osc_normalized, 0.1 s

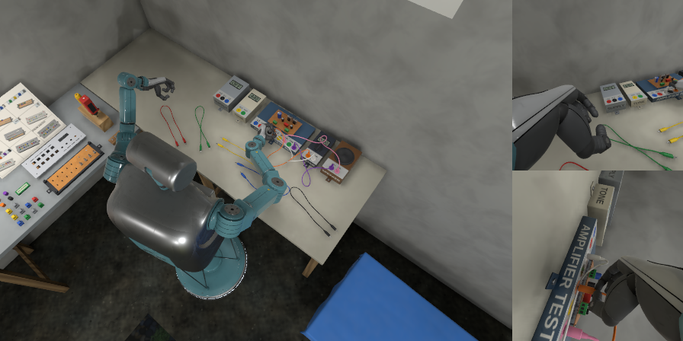R 665 -146 70, 65 -58 -49, 73 67 17, 0, tips 16 40 105, 18 57 109, 7 44 71. L 522 356 266, -1 -50 -87, -100 2 0, 9, tips 17 -30 106, 18 -64 108, 6 -43 74. Base. Camera -206 -509 1527, 38 22 -90, 44 -90 -3

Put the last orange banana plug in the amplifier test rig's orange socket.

[-0.007, -0.003, -0.024, 0.000, 0.000, 0.000, 0.99, 0.000, 0.000, 0.000, 0.005, -0.013, -0.004, 0.000, 0.000, 0.000, 0.000, 0.000, 0.000, 0.000, 0.000, 0.000, 0.81, 0.000, 0.000, 0.000, 0.000, 0.000, 0.000, 0.000, 0.000, 0.000, 0.000, 0.000, 0.000]
